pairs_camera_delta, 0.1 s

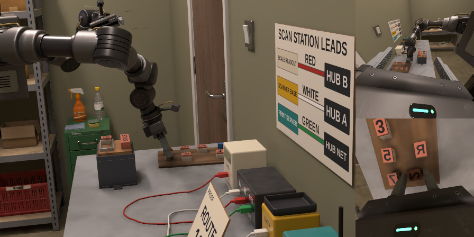R -31 110 1790, 39 88 26, 12 23 -97, 44. L -271 -351 2070, 25 30 -92, -91 40 -12, 110. Base. Camera 559, -6 -97 -23

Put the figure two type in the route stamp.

R: position x=+0 y=+0 z=+0 grip=-40 | L: position x=+0 y=+0 z=+0 | base forward=+0 left=+0 turn_left=+0.0
